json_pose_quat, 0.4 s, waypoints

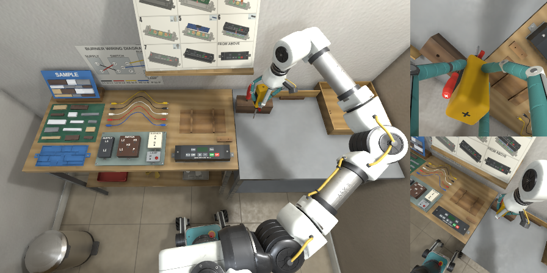R 578 -323 249, 10 4 -99, -10 99 3, 30, tips 0 -28 198, 12 5 195, -12 21 198. Camera 105 -19 954, 43 -6 -90, -15 -99 0
{"arm": {"position": [0.578, -0.323, 0.249], "rotation": [0.051, -0.049, 0.997, 0.018], "gripper": 0.030, "thumb": [0.000, -0.028, 0.198], "index": [0.012, 0.005, 0.195], "middle": [-0.012, 0.021, 0.198]}}

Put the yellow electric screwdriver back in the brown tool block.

{"arm": {"position": [0.650, -0.402, 0.234], "rotation": [0.052, 0.056, 0.997, 0.010], "gripper": 0.015, "thumb": [0.001, 0.002, 0.188], "index": [-0.009, -0.007, 0.185], "middle": [0.011, -0.006, 0.184]}}
